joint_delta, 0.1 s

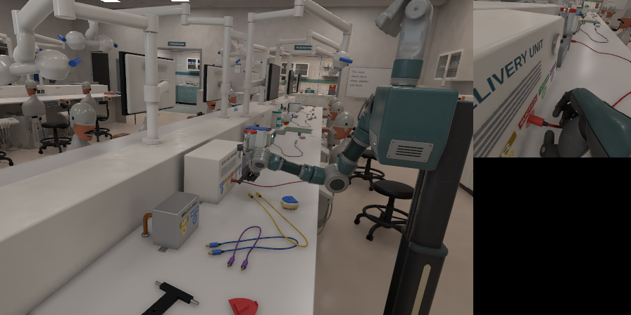R joints 17 13 -13 92 -26 -86 110, 598 -275 908, 51 0 -86, 0 -100 0, 13, tips 18 27 107, 17 67 108, 6 43 74, -10 41 65, -22 39 57. Torso joints 816. Base. Camera 280 959 1385, 26 -93 -27, -96 -28 6

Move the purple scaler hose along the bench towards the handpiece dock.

R483506498568512471463499t500500500i500501500m500500500r500500501l501499502 B500500500
